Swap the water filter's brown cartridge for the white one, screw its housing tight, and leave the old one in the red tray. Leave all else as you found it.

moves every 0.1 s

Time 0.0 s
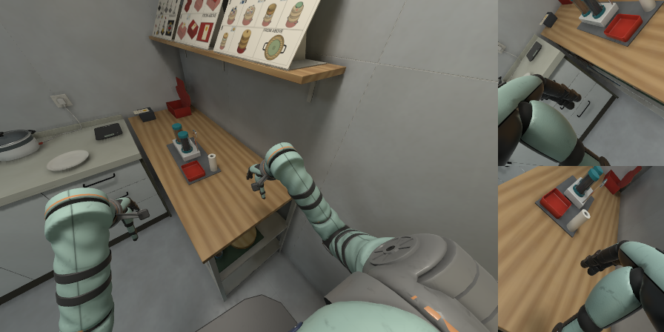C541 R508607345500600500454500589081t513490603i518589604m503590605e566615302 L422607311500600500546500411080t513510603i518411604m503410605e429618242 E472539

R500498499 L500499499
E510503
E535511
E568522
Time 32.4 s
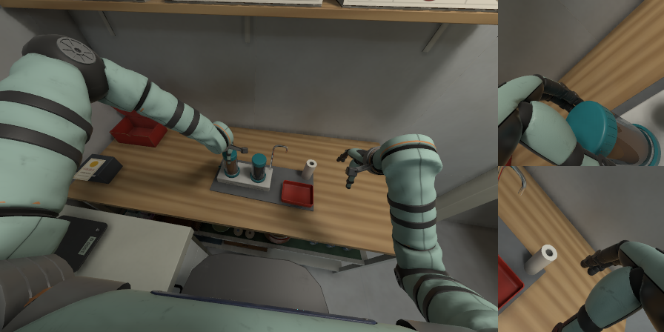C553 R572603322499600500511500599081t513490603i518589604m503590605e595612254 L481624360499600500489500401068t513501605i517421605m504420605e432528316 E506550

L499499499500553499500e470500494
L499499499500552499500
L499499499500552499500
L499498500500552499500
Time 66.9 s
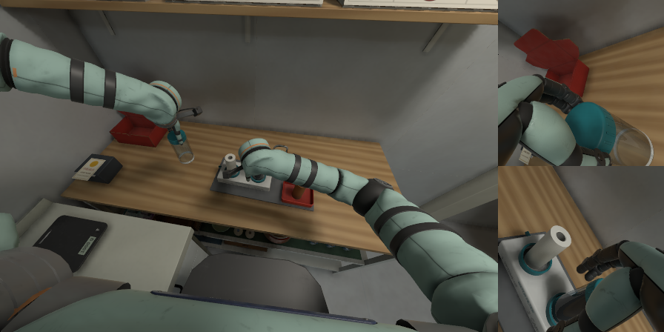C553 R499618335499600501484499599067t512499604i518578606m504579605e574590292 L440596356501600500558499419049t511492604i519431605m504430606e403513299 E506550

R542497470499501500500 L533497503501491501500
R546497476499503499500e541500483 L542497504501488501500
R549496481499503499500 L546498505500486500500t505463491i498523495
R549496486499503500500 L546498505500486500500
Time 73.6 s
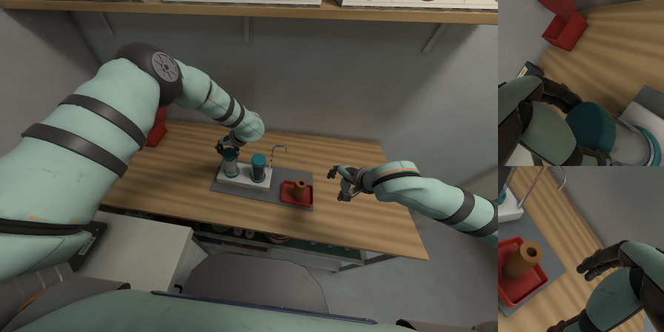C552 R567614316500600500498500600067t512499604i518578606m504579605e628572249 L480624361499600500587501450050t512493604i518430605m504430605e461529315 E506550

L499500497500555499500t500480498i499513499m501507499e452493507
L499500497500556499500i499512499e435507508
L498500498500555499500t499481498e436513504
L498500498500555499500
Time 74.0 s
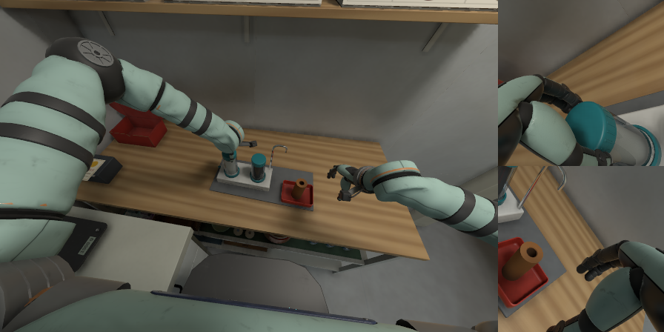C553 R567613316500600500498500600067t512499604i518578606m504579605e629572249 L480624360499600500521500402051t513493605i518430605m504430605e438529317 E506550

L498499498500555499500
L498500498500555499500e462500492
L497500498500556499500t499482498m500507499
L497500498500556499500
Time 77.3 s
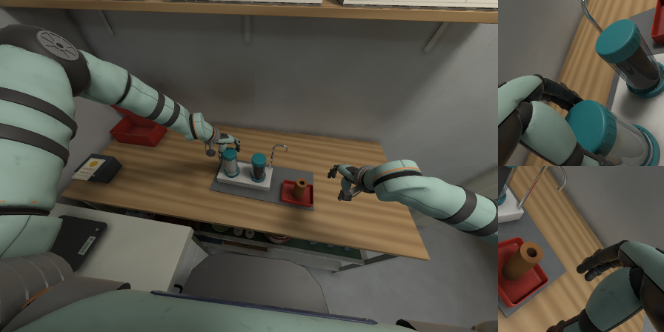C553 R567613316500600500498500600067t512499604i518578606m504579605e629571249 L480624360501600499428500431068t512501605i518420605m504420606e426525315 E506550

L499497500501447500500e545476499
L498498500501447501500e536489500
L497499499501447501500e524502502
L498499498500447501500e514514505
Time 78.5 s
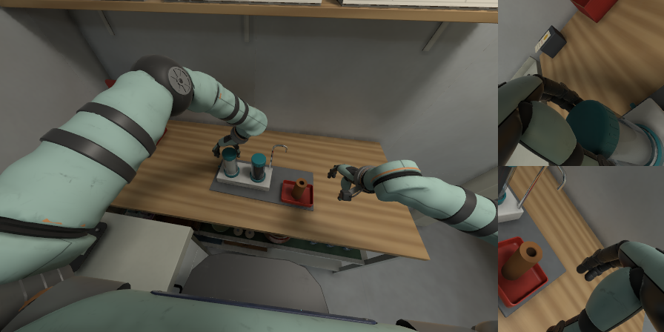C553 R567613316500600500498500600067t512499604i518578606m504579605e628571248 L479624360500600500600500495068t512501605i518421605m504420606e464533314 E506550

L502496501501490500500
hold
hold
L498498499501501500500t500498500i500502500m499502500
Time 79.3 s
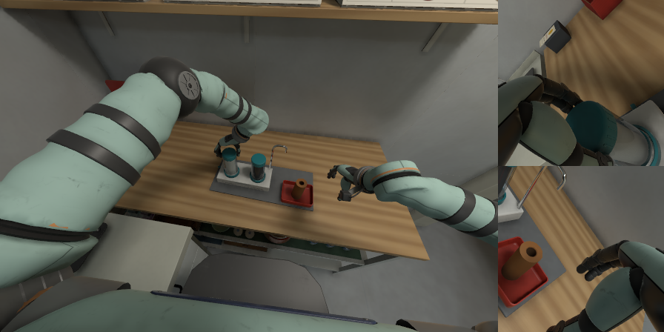C553 R567613316500600500498500600067t512499604i518578606m504579605e628572249 L480624360500600500600500496056t513496605i517426605m503428606e468534314 E506550

hold
L499499499500504500500t500501500i501500500m500501500
L499499499500511500500t501487500i500507500m500504499e491497502
L498499499500527500500t501474496i500516498m500508498e479492505
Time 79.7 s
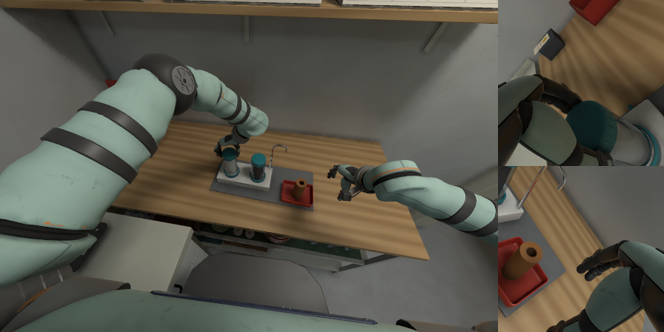C553 R567613316500600500498500600067t512499604i518578606m504579605e628571249 L479624360500600500599500483052t513494605i518429605m503430605e466532314 E506550

L498499500500543500500t502464492i499523496m501512497
L498498499500550500500t501467493i499520497m501510498
L498499498499552500500t502470494i499518497m501511498e455492506
L498499499499552499500t500477497i499514499m501508499e436508509
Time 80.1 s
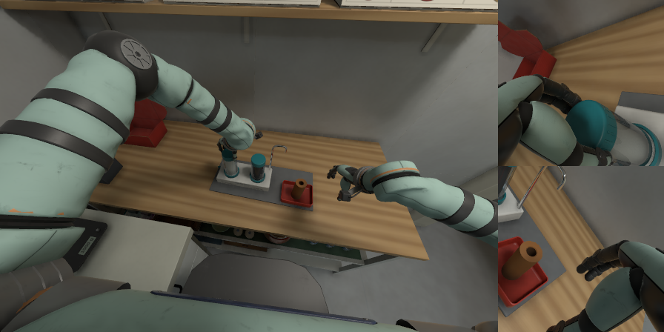C552 R567614316500600500498500600067t512499604i518578606m504579605e628572249 L479625361499600499560500420050t514492605i518429605m503430605e452527316 E506550

L498499500500552499500t499484498i500511499m500506499e436510504
L498499499501551499500t498489499i500508500m501505500
L498499499501551499500t498491499i500505500m501504500
L499499499500552499500t498493500i499504500m501503500
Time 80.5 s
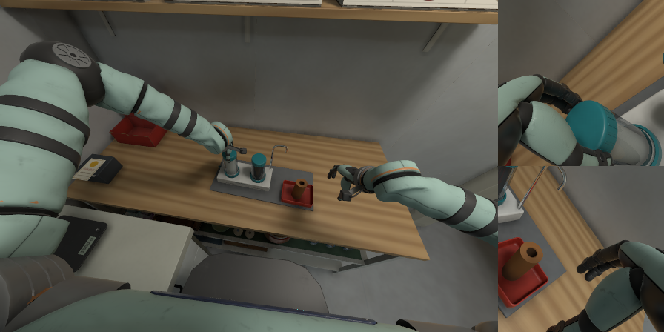C553 R567613316500600500498500600067t512499604i518578606m504579605e629572249 L480625360500600500497500400051t513493605i518429605m503430606e429530316 E506550

L498499499500552500500e474496493
L498499499500552500500t499491499i499506499m500504499
L498499499500552499500t499486499i500508500m500506499
L498499500500552499500t500481498i500512499m500508499
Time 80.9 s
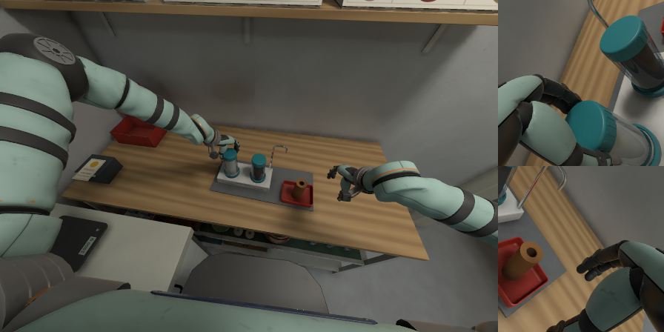C552 R567614316500600500498500600067t512499604i518578606m504579605e629572249 L480625361500600501420501440051t513493604i518429605m503430605e424527315 E506550

L499498500500552500500t500482498m501507499e523501505
L499498499499552500500t499485499i499510499e511519507
Re500500501 L499499499499552501500t499486499i499507500m501505499e505531508
L498499500500552501500t500488499i499505499m500504499e507539507
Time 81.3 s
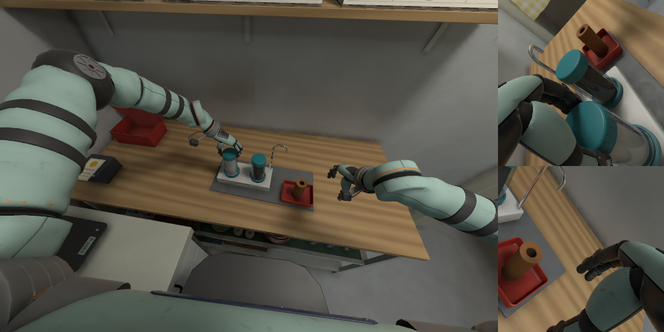C553 R567613316500600500498500600067t512499604i518578606m504579605e629571248 L481625360500600501401500515051t513494605i518430605m504430605e430532317 E506550

L497499500500551501500t500489500i499505500
L497499500500551501500e535540506
L499500499500548500500t499492499i500508500
L499499499499529500500t499490499i500509500m501507499
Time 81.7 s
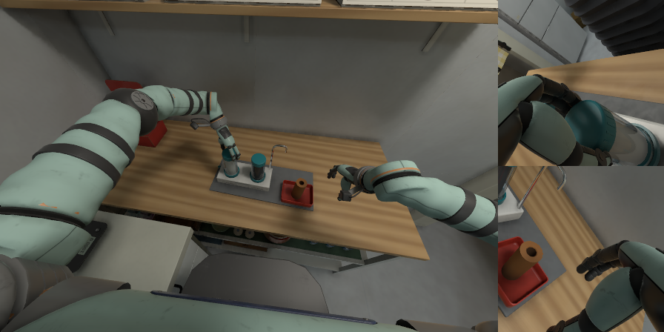C553 R567613316500600500498500600067t512499604i518578606m504579605e628571249 L480625360501600500435500576051t513493605i518428605m503429605e441548319 E506550

L499499499500510501500t499485498i500512499m501508499
hold
Lt499486499i499511499
L498499499500500500500t500490500i499507500m501505500
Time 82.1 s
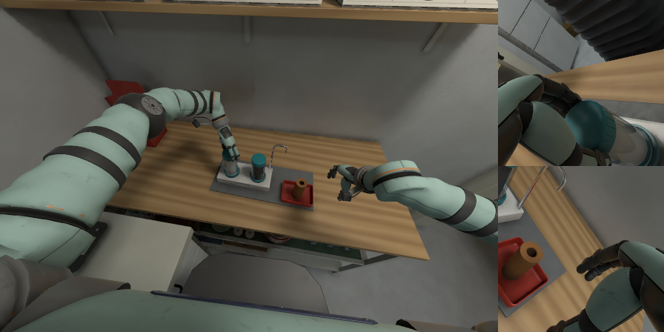C552 R567613316500600500498500600067t512499604i518578606m504579605e629571249 L480625360500600500438500578051t512492604i518429605m503429605e445551319 E506550

L499499499500501500500t500497500i500502500m500502500
L499499500500502500500t501500500i500499500m500499500
L498499499500497500500t500501500i500499500
L498499499501489500500t500502500i500498500m500498500
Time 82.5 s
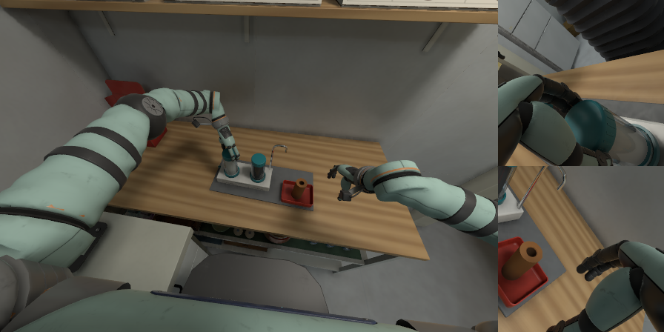C553 R567613316500600500498500600067t512499604i518578606m504579605e628571249 L480625360500600500436500576054t512494605i518427605m503427605e445551319 E506550

L498499499501472500500t500503500i500498500m500498500
L499498499500456500500t500506500i500495500m500494500
L499497499500449499500t500506500i500493500m500493500
L499497498501447499500i500495500m500495500
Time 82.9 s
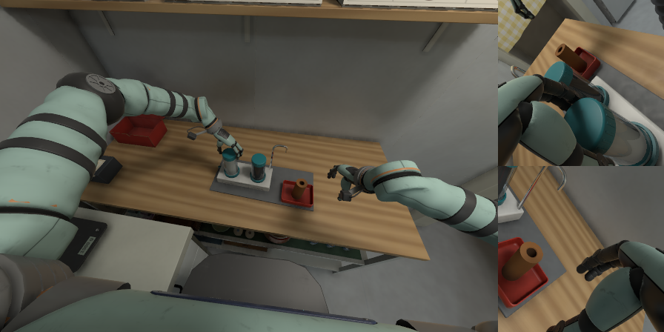C553 R567613316500600500498500600067t512499604i518578606m504579605e629571248 L480625360499600500403499522066t512499605i518420605m503421605e429541318 E506550

L500497498501447499500i499499500
L500497498500447499500
L501498499500448499500
L501498499500448499500
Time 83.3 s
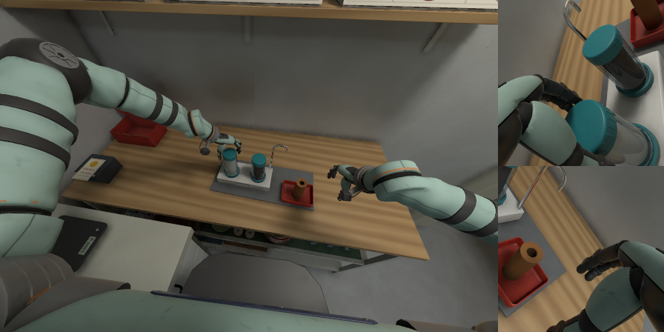C553 R567613316500600500498500600067t512499604i518578606m504579605e629571249 L480625361500600499416500446068t512501605i517420605m503420605e424528315 E506550

L500498499500448500500
L499498499501447500500e538481500
L498498500501447500500e530493501
L497499499501447501500e521504503
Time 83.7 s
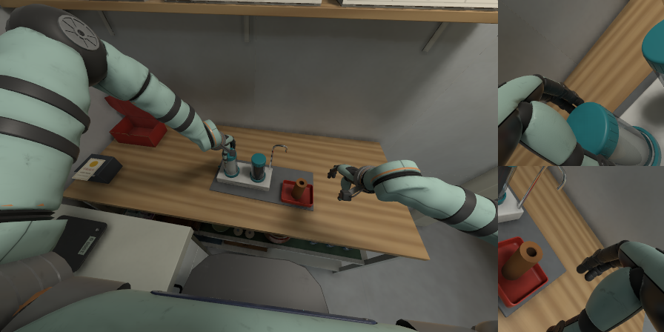C553 R567613316500600500498500600067t512499604i518578606m504579605e628571249 L480624361502600500480501402068t512501605i517420605m503420605e436520315 E506550

L498500498500447501500e513516506
L499500498499448501500e509526508
L498500498499448501500e519522506
L499500498499448501500
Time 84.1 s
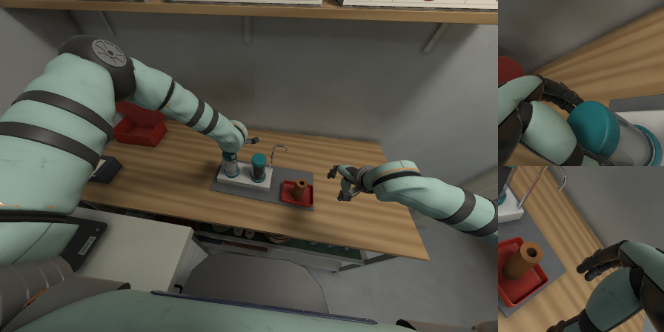C553 R567613316500600500498500600067t512499604i518578606m504579605e629572249 L479625361501600500556499417068t512501605i517420605m503420605e443528317 E506550

L501499498500448501500
L501498498500447501500
L499499497499447501500e543513494
L499499498500451501500e552510488
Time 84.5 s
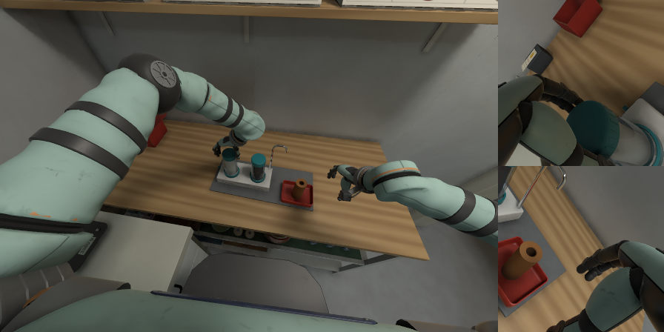C553 R567613316500600500498500600067t512499604i518578606m504579605e628572249 L479625360500600499598500482068t512501605i517420605m503420605e459533316 E506550

L502497500501470500500e536507490
hold
hold
L498499499500500500500
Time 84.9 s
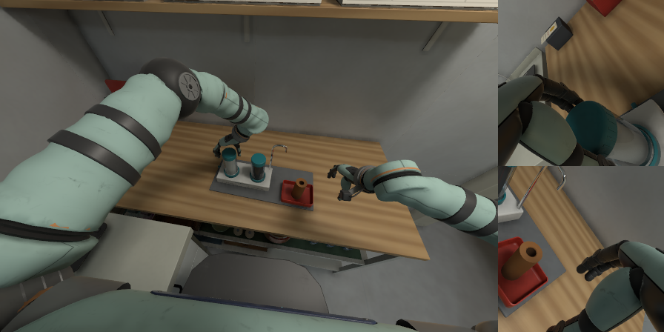C553 R567613316500600500498500600067t512499604i518578606m504579605e628571249 L479624360500600500600500499068t512501605i517420605m503420605e468534314 E506550

Lt500498500i500503500m500502500
L499499499500501500500t500495500i500505500m500508500
L500499499500503500500m500505500
Lt500495500i500505500m500505500
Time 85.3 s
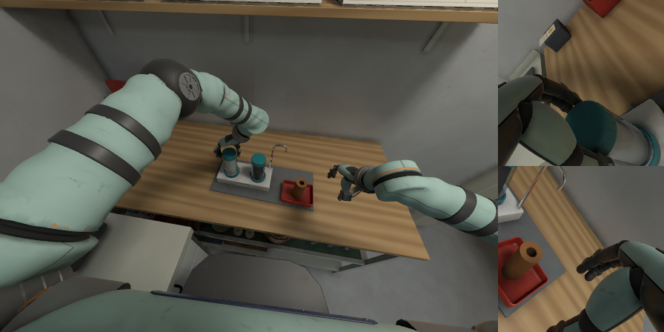C553 R567613316500600500498500600067t512499604i518578606m504579605e629571249 L480625360500600500600500497059t513497605i517425605m503425605e468534314 E506550

Lt500496500i500505500m500504500
L498498499t500496500
L498498499500501500500t500494500i500504500
L499499499500504500500t501480498i500512499m501505499
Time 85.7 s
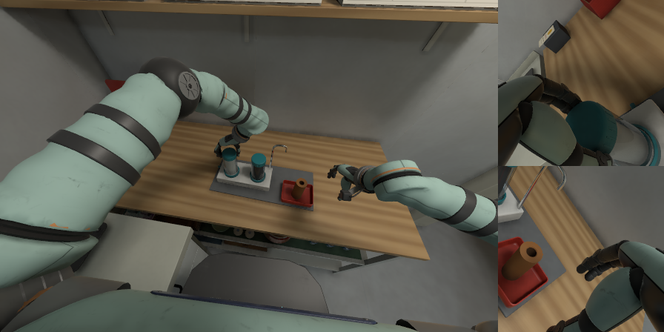C553 R567613316500600500498500600067t512499604i518578606m504579605e628571249 L480625360500600500600500495053t513494605i517428605m503428606e468534314 E506550

L499499499500510500500t502467494i500520497m501510498e492498502
L498498499500527500500t502467493i500520497e481491506
L497498499501543500500t501471494m500511498
L498499499500550500500t501476496i499515498m500508498e471482503
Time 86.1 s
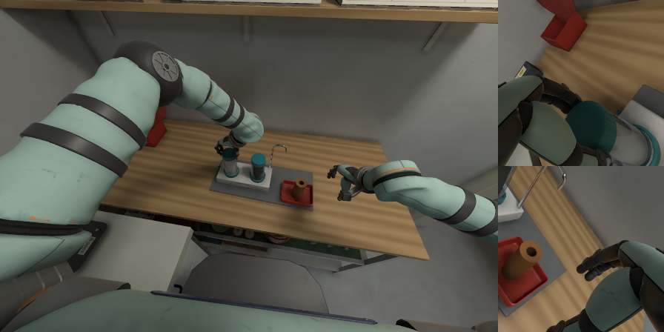C553 R567613316500600500498500600067t512499604i518578606m504579605e628571249 L479625360499600500586501450050t513493605i518430605m503430605e461529315 E506550

L498499499499552500500t501482498i499511499m500506499e454494507
L498499499500552499500t500487499i499509500m500504500e439506508
L498499499500552499500t499490500i500507500m501503500e437510504
L498499499500551499500t498492500i500505500
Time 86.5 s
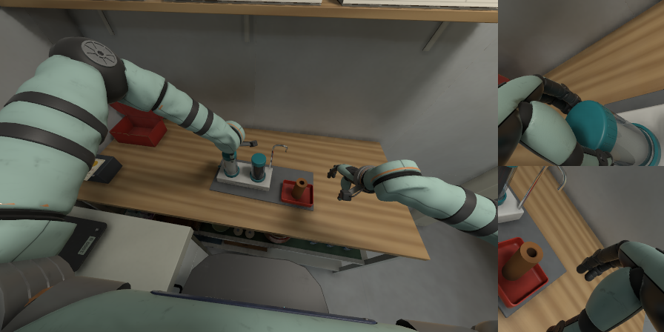C553 R567613316500600500498500600067t512499604i518578606m504579605e629572249 L480625360499600499525500403052t514494605i518429605m503429605e439529317 E506550

L498499499501552499500t498493500m501502500
L499499499500552499500t499488499i500507499m500503499e463500493
L498499499500552500500t499482498i500511499m500506499
L498499499500552499500t500478497i500514499m500507499
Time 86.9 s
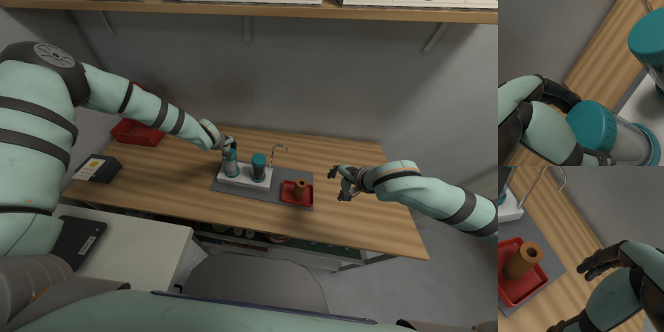C553 R567613316500600500498500600067t512499604i518578606m504579605e629571249 L480625360499600500449500414051t513493605i518429605m503429605e423529315 E506550

L498499500500552499500t500480497i499513499
L499499500500552499500t500483498i499512499e524490503
L499498500500552500500t499485498i499510499m500506499
L499498499500552500500t499487499i500508499m500504499e514516507
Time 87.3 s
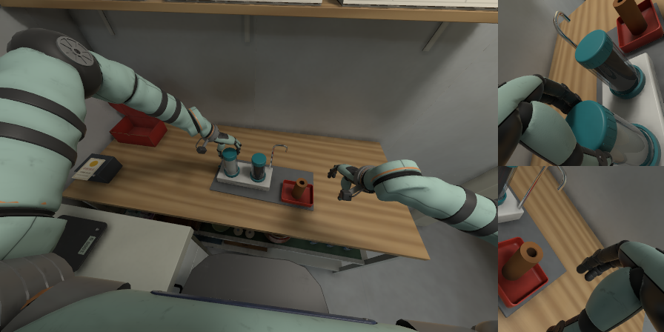C553 R567613316500600500498500600067t512499604i518578606m504579605e629571249 L480625360500600501403500476051t513494604i518430605m503430605e429526316 E506550

Re499501500 L499499499500552500500t499490500i500507500e502533507
L498499499500552501500t499491500i500505500m501502500e504542508
L497499500500551501500t499491500i499504500
L498499500500551501500t499489500i499506500m501503500
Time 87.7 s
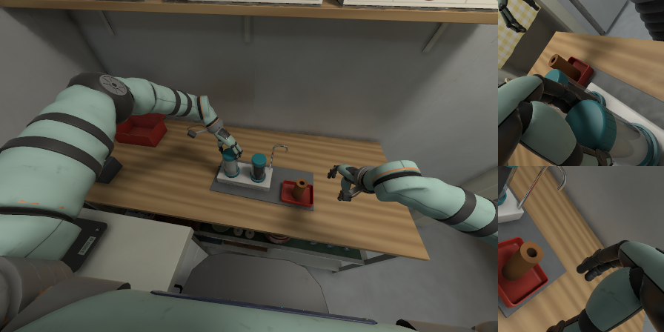C553 R567613316500600500498500600067t512499604i518578606m504579605e629572248 L480625360500600501414500551052t513492605i518428605m503428606e434541319 E506550

L499500500500548501500t499486499i499511499m500507499e543541502
L499499499499529500500t500483498i500514499m500509499
Lt500481497i500515498
Lt500482498i500514499
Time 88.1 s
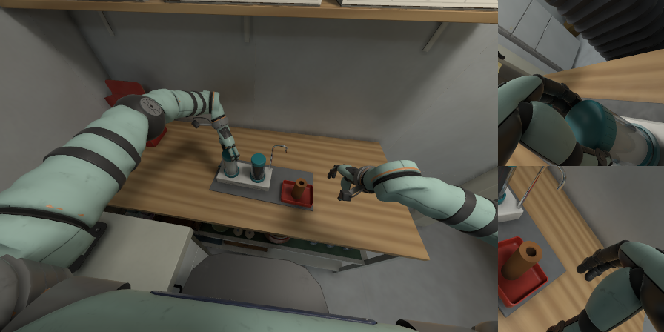C553 R567613316500600500498500600067t512499604i518578606m504579605e628572248 L480625360500600500437501578050t513492605i518429605m503429606e444551319 E506550

Lt500484498i499512499m501507499
L499499499501501500500t500489499i499509500m501505499
L499499499501502500500t500496500i500503500m500502500
L499499499500502500500t500501500i500499500m500499500
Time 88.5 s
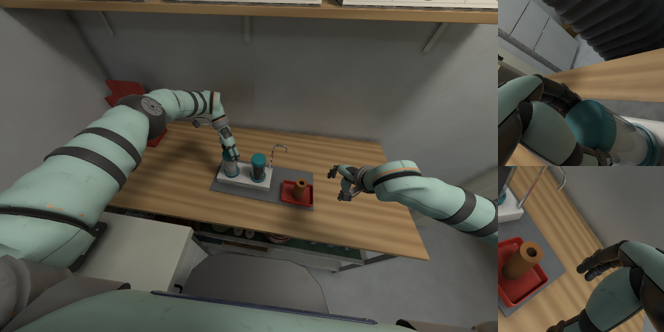C553 R567613316500600500498500600067t512499604i518578606m504579605e628572249 L480625361500600500439500579052t513493605i518428605m503428605e445551319 E506550

L499499499500497500500t500501500i500499500m500499500
L498499499500489500500t500502500i500498500m500498500
L498499499500472500500t500502500i500498500m500498500
L498499499500456500500t500506500i500495500m500494500
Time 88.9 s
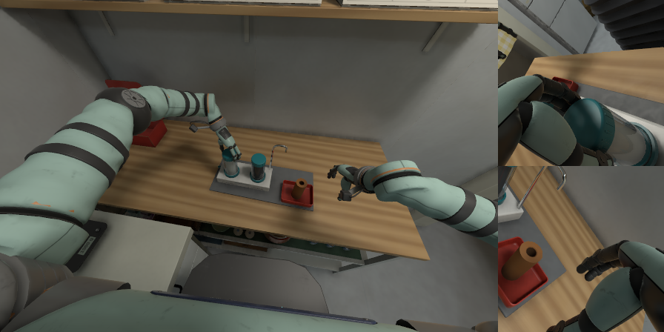C553 R567613316500600500498500600067t512499604i518578606m504579605e628572248 L480626360499600500418499558057t513495605i518425605m503426606e438548319 E506550

L499497498500449500500t500507500i500493500m500493500
L499496498501448499500i500495500m500495500
L500497499501447499500i500499500
L500498498500447499500
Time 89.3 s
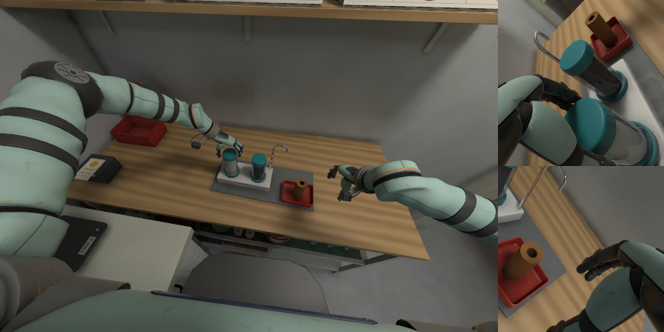C553 R567613316500600500498500600067t512499604i518578606m504579605e629572248 L480626361499600500402499482069t513501605i518420605m503420606e423536316 E506550

L501498498500448499500
L501497499500448499500
L500498499501448500500
L499498500501447500500e538481500
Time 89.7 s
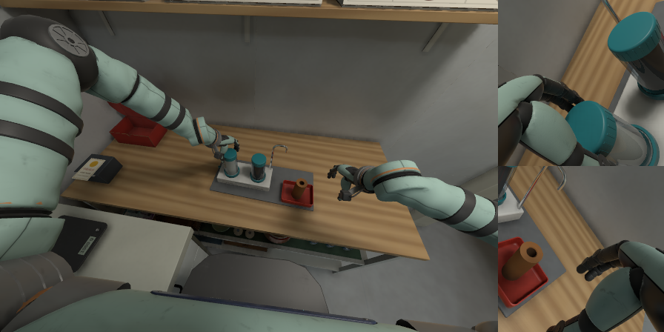C553 R567613316500600500498500600067t512499604i518578606m504579605e629572249 L480625361501600500443500418069t513502605i518420605m503420606e431523315 E506550

L498498500501447501500e527494501
L497499499500447501500e516508504
L498499498500448501500e511517506
L499500498500448501500e512523507
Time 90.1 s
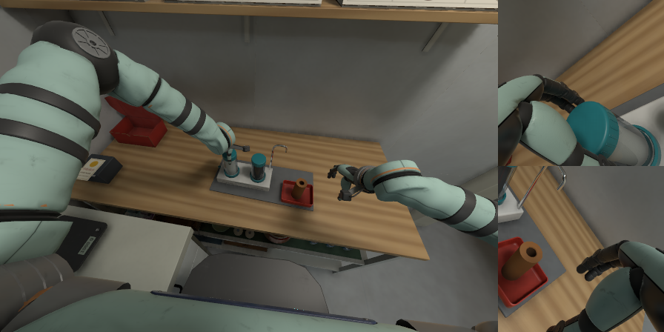C553 R567613316500600500498500600067t512499604i518578606m504579605e629572249 L480625361501600500520500402069t513502605i518420605m503420606e438524316 E506550

L499499498500448501500
L500499498499448501500
L501499498500447501500
L501498498500447501500
